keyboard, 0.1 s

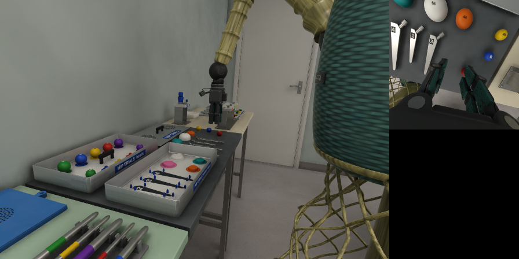R 111 225 1080, 0 100 -1, 33 1 95, 40. Base. Camera 320, 1 25 97, 100 -4 0

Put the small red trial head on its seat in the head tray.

> d8 f5 w8
